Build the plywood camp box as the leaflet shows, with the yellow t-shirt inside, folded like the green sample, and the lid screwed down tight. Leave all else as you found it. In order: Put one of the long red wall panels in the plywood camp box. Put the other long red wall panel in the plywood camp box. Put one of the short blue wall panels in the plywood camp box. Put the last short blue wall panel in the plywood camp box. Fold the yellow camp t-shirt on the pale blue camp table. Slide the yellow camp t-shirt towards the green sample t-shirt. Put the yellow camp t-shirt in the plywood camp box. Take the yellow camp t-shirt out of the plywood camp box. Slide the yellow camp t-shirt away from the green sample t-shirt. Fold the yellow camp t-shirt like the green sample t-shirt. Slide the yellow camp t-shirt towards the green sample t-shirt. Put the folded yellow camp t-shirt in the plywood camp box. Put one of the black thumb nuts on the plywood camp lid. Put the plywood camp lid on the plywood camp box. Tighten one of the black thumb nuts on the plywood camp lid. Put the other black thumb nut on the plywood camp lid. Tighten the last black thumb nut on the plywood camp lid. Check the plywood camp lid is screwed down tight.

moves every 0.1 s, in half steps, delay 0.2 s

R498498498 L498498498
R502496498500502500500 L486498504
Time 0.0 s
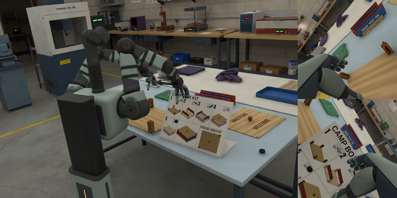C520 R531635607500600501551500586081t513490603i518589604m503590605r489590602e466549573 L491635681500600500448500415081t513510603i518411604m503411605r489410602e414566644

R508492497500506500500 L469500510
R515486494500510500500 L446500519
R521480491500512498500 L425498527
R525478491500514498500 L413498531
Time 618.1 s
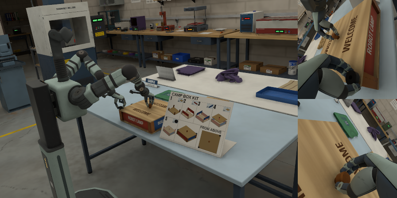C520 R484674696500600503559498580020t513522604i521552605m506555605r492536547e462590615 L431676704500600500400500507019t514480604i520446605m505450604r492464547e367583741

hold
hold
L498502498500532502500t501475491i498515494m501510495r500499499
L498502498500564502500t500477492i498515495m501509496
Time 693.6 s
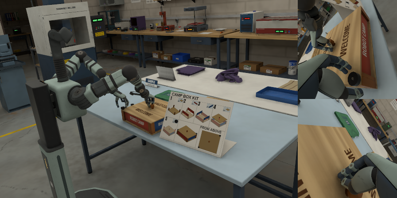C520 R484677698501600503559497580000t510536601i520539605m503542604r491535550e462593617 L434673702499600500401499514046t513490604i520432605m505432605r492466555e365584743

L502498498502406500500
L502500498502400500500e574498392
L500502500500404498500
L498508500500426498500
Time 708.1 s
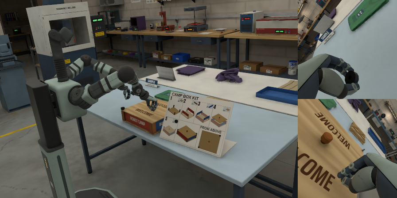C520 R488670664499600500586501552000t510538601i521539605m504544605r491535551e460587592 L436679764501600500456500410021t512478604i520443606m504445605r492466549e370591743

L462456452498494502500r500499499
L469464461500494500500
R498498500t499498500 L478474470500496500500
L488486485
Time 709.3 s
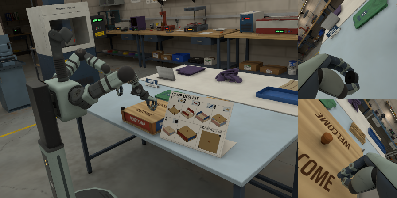C520 R488670664499600500586501551000t510537600i521539604m504544605r491535551e460587592 L426666749500600500462500407021t512478604i520443606m504445605r492464547e366579739

R489498509500498500500m500499499 B504500493
R485498508500496500500 B505500492
R483498510500496500500t499500500 B506499491
R484500514500496500500 B506499490
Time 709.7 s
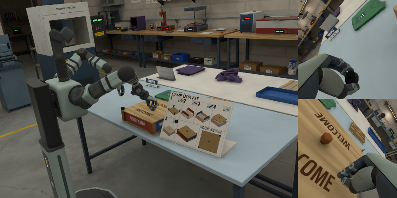C520 R488670664499600500586501551000t510538601i521539604m504544605r491535551e461587593 L429666749500600500460500408021t512478604i520443606m504445605r492464547e368579740

R482500514500494500500m500498500 B507500488
R480498515500494500500 B508500487
R478496517500494498500 B509500486
R476498519500494498500 L498498500 B509499485
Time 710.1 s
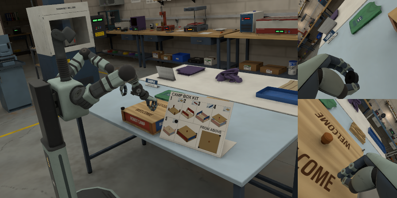C520 R488670664499600500586501552000t510538601i521539605m504544605r491535551e461586593 L435666748500600500458500409021t512478604i520443606m504445605r492464547e374579740

R476500521500494500500 B509499484
R474498521500494500500 B510499483
R472498521502494500500 B511500482
R473498523500492500500 B512500481
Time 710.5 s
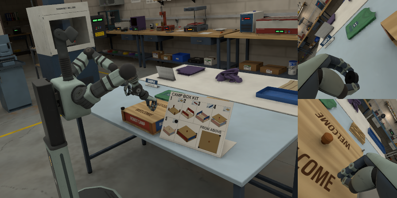C520 R488670664500600499586500552000t510538601i521539605m504544606r491535551e463584594 L443666746500600500454500411021t512478604i520443606m504445605r492464547e382579741

R471500524500492500500 B512499481
R469500524500492500500 B512499480
R469498524500490500500 B512499479
R467498526500490500500 B513499478
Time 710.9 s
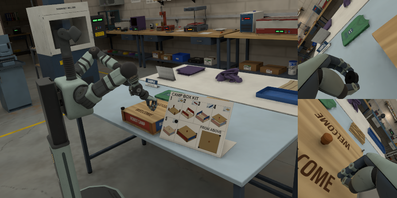C520 R488670664500600500586500551000t510538601i521539605m504544606r491535551e464583596 L453666744500600500449500414021t512478604i520443606m504445605r492464547e392579742

R465498528500492500500e505502526 B514499478
R467500528500492500500m501498499e505502524 B514499477
R467500528500490500500 B514499477
R465498528500490500500 B514499476
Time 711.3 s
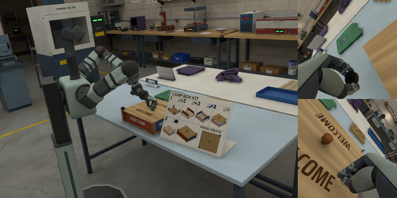C520 R488670664500600500586500551000t510538601i521539605m504544606r491535551e467582597 L465666739500600500443500418021t512478604i520443606m504445605r492464547e403579742

R463498529500490500500 B514500476
R461498529500490500500 B515500475
R463498529500490500500 B515499475
R463498531502490500500 B515499475
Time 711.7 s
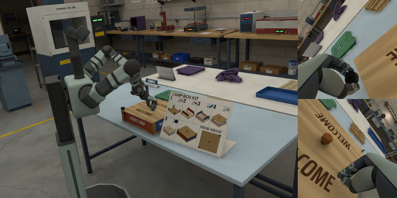C520 R488670664500600500586500552000t510538601i521539605m505544606r491535551e469581598 L477666734500600500437500422021t512478604i520443606m504445605r492464547e416579741

R463500531502490500500 B515499475
R463500529500490500500 B515499475
R463498531500490500500 B515499475
R463498531500490500500m499499499 B515499475
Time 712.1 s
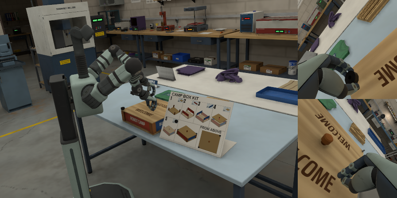C520 R488670664500600500586500551000t510538601i521539605m505544606r491535551e471579600 L490666728500600500432500427021t512478604i520443606m504445605r492464547e429579739

R463498529500490500500 B515499476
R463498529500490500500 B515499476
R465500528500490500500e503502528 B514499476
R465498528500490500500 B514499476
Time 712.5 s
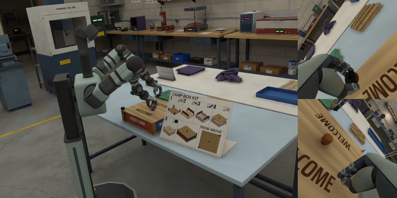C520 R488670664500600500586500551000t510538601i521539605m504544606r491535551e472577602 L501666721500600500426500432021t512478604i520443606m504445605r492464547e442579737

R463498527500490500500 B514499477
R465498526500490500500 B514499477
R467500526500492500500m501498499 B514499478
R467500526502492500500 B513499478
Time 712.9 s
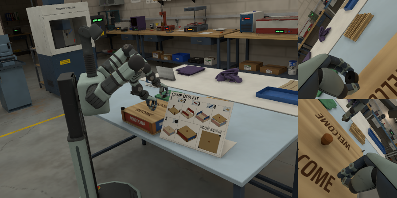C520 R488670664500600500586500552000t510538601i521539605m504544606r491535551e475576603 L512666713500600500422500438021t512478604i520443606m504445605r492464547e455579733

R469500526502492500500 B512499479
R471498524500492500500 B512500480
R471498524500492500500 Lt503477492i498516495 B512500480
R472498521500492500500 B511499481
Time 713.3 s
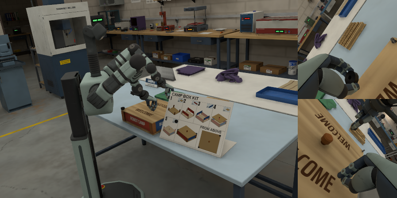C520 R488670664500600500586500551000t510538601i521539605m505544606r491535551e476575605 L522666705500600500418500443021t512478604i520443606m504445605r492464547e465579729

R472498521500492500500 B511499482
R472498519500492500500 B511499483
R476500517500494500500 B509500485
R478500517500494500500 B508500486
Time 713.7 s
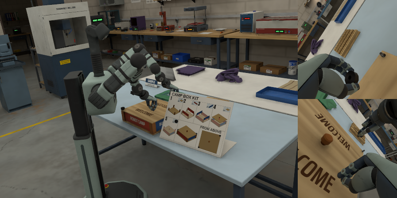C520 R488670664500600500586500552000t510538601i521539605m505544606r491535551e477574606 L530666698500600500415500448021t512478604i521444606m504445605r492464547e475579725

R478498517500494500500 B508500486
R480498515500496500500t499499500 B508499487
R481500512500496500500 B507499488
R483500512502496500500m500499499 B507500489
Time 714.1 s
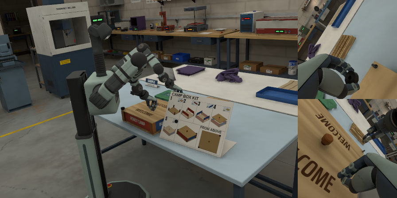C520 R488670665500600500586500552000t510538601i521539605m505544606r491535551e478574607 L535666692500600500412500452021t512478604i521444606m504445605r492464547e482579721

R485498510502496500500 B506500491
R487498510500496500500 B505500493
R489498507e504506503 B504500493
R491498505500498500500 B503500494
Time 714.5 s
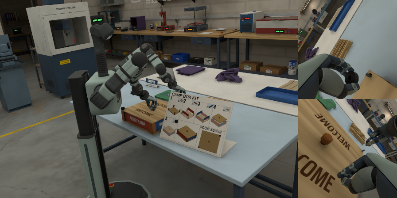C520 R488670664500600500586500551000t510537601i521539604m505544606r491535551e479573608 L540666687500600500411500455021t512478604i521444606m504445605r492464547e487579718

R491500505 B502500496
B502500497
R496498500
R498498500
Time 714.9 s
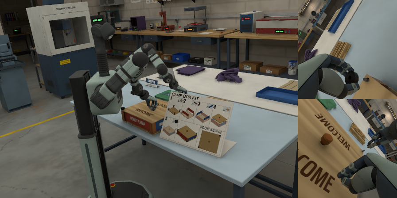C520 R488670664500600500586500551000t510537601i521539604m505544605r491535551e479574608 L542666685500600500410500456021t512478604i521444606m504445605r492464547e490579717

Li497516494m501511495
hold
hold
hold
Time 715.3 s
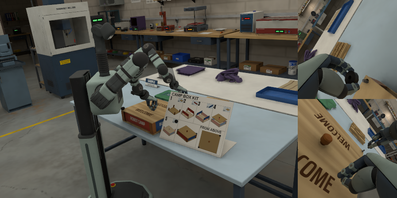C520 R488670664500600500586500551000t510537601i521539604m505544605r491535551e479574608 L542666684500600500410500457021t512478604i521444606m504445605r492464547e490579716

R498512498 L498502496t504475491m500509496
R498526498 L499506494498500498500t504478493i497514495m500508497
R498530500 L499508494t504483495i497512496m500506498
R498524500 L498508496
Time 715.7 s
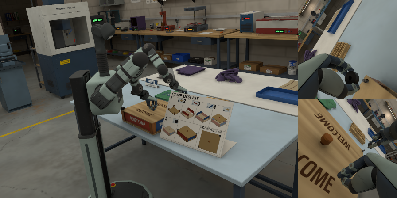C520 R488671664500600500586500551000t510537601i521539604m505544605r491535551e480574608 L542666684500600500410500457021t512479604i521445605m506445604r492464547e490579716

R496520500 L498506496498500500500
R496514498 L498504496
R498508498m500498500 L498500496
Rm500499500
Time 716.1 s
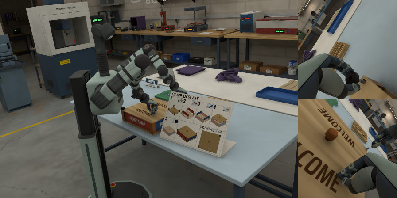C520 R488677664500600500586500551000t510537601i521539604m505544605r491535551e482578612 L542668683501600498410500457022t513479604i520444605m506445604r492464547e491580716

hold
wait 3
L500498496
hold
L498498496
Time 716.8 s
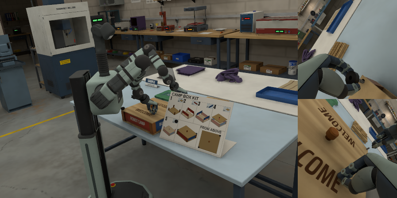C520 R489677665500600500586500551000t510537601i521539604m505543605r491535551e482579612 L542668683500600498410499457022t513479604i520444605m506445604r492464547e491581716

Rm499500501
hold
Rt499499500
L498504502
L500512504
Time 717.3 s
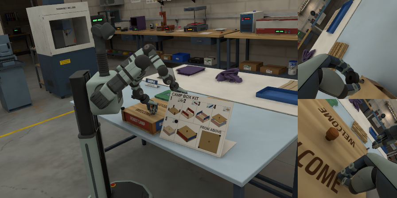C520 R489677665500600500586500551000t510537601i521539604m504543605r491535551e482579612 L542668682500600498410499457022t513479604i520444605m506445604r492464547e491581716

L500514502
L498512500
L498510498t502482495i499511497
Ri499500500 L498508498
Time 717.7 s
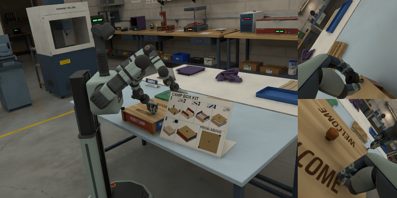C520 R489677665500600500586500551000t510536601i521539604m504542605r491535551e482579612 L542671683500600498410499457022t513479604i520444605m506445604r492464547e492582716

hold
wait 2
L498500498
L498504498
L498506498
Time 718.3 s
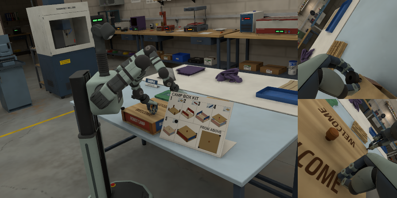C520 R489677665500600500586500551000t510536601i520539605m504543605r491535551e482579612 L542672683500600498410499457022t513479604i521444605m506445605r492464547e492583716

L498504498
L498504498
hold
hold
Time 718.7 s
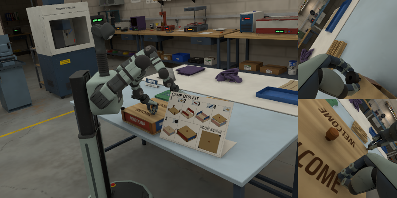C520 R489677665500600500586500551000t510536601i520539605m504543605r491535551e482579612 L542673683500600498410499457022t513479604i521444605m506445605r492464547e493583715

hold
L498504496
L498508496
L500508498502500500500
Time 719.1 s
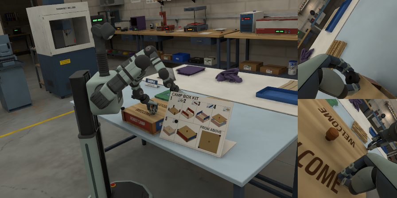C520 R489677665500600500586500551000t510536601i520539605m504543605r491535551e482579612 L542674683500600498410499457022t513479604i521444605m506445605r492464547e493584715

L500504498
L498502498502500500500t503481494i497512496
L498504498504500500500t503478493i497513495m499508497
Lt503481494i498512496m499507497
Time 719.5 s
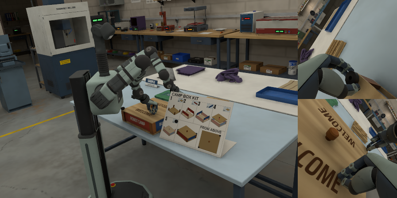C520 R489677665500600500586500551000t509536601i520539605m504543605r491535551e482579612 L542675683501600498410500457022t513479604i521444605m506445605r492464547e494585714

Lt503478493i498513496m499508497
Lt504476492i498514495m500509496
Lt504475491i498515495
L498504500500506502500
L498504498500534502500
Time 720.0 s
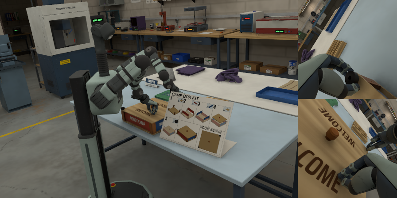C520 R489677665500600500586500551000t509536601i520539605m504543605r491535551e482579612 L542676683501600500410501457021t512479604i519444605m505446604r492464547e494585713

L498504498500564500500
L498504498500580500500
L498504498500582500500e472520600
L498504498500582500500
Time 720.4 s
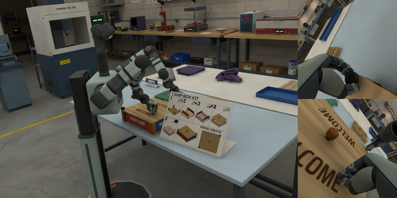C520 R489677665500600500586500551000t509536601i520539605m504543605r491535551e482579612 L542676683501600500402501480021t513479604i520444605m505446604r492464547e492584721

L498504498500584502500
L498504498500584502500
L496504498500584500500
L496504498500584500500
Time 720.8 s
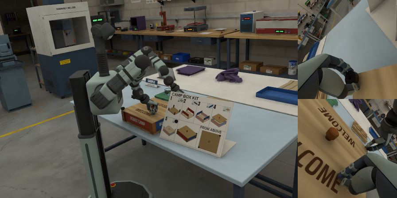C520 R489677665500600500586500551000t509536601i520539605m504542605r491535551e482579612 L543676683500600500408500539021t513479604i520444605m505446604r492464547e486588739

L496504498500584500500
L496504498500584500500e519518488
L496504498500578500500
L496502498500550502500
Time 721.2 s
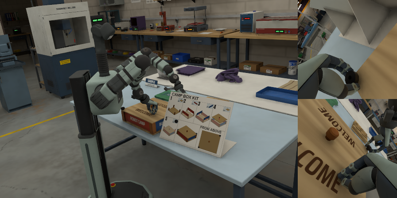C520 R489677665500600500586500551000t509536601i520539605m504542605r491535551e482579612 L543676683501600500447500585021t513479604i520444605m505446604r492464547e485591743

R496504497
L496504500500504500500
hold
hold
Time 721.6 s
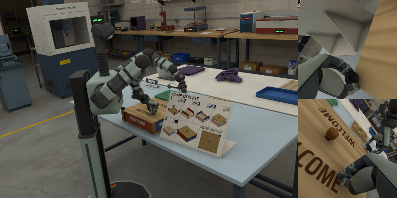C520 R489677665500600500586500551000t509536601i520539605m504542605r491535551e482579612 L543676683500600500481500598021t513479604i520444605m505446604r492464547e488592740

L496504500500536500500
L496504498500574500500
L496504498502588502500
L496502498502592502500
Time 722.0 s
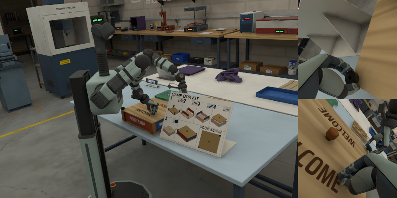C520 R489677665500600500586500551000t509536601i520539605m504543605r491535551e482579612 L543676683501600499492501600021t513478604i520444605m505445604r492464547e489593738

L496502500500592500500t502476492m499509497
L496502500500592500500
L496502500502590500500
L496502500502590500500
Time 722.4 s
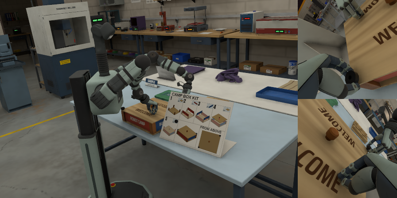C520 R489677665500600500586500551000t509536601i520539605m504543605r491535551e482579612 L543676682501600499555500584021t513478604i520444605m505445604r492464547e497595722

L496502500500592500500
Rt499501500 L498502500500592500500
L498502500502590500500
L498502500502584500500
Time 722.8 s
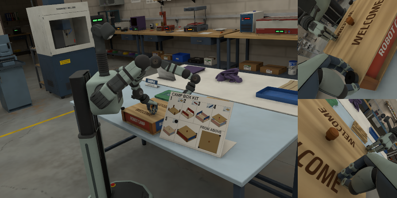C520 R489677665500600500586500551000t509536601i520539605m504543605r491535551e482579612 L542676682501600499595500532021t512478604i520444605m504446604r492464547e501600704

L498502500500554500500
hold
hold
Lt502482495i499512497m500507498
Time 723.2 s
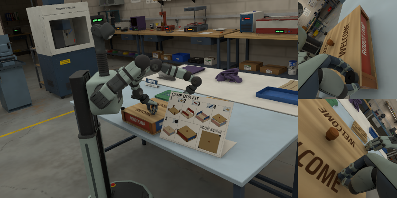C520 R488677665500600500586500551000t509536601i520539605m504543605r491535551e482579612 L542676682500600500597500477021t512478604i520444605m504446604r492464547e500603693

Lt501494499i500504499m500502499
Lt500501500i500499500m500499500
hold
Lt500501500i499499500
Lm500499500
Lt500503500i500498500m500497500
